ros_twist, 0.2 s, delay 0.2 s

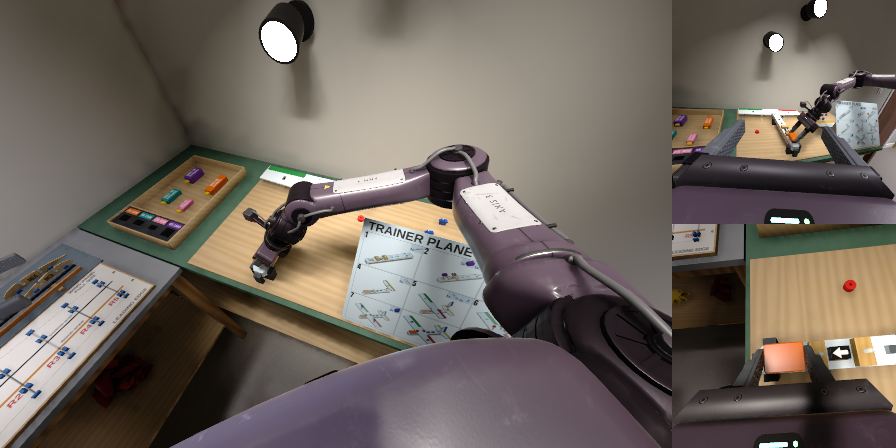R 530 52 93, 35 42 -84, 77 -64 0, 55. L 449 398 328, 48 -88 -7, -87 -48 11, 110. Base. Head -20 50. Camera 127 -24 658, 60 -22 -77, -35 -94 0

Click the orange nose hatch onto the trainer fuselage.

right_twist: {linear: {x: 0.000, y: 0.002, z: -0.008}, angular: {x: 0.00, y: 0.00, z: 0.00}}
right_gripper: {position: 0.035}
left_twist: {linear: {x: 0.000, y: 0.000, z: 0.000}, angular: {x: 0.00, y: 0.00, z: 0.00}}
left_gripper: {position: 0.110}
cmd_vel: {linear: {x: 0.000, y: 0.000}, angular: {z: 0.00}}
head: {pan: 0.00, tilt: 0.00}
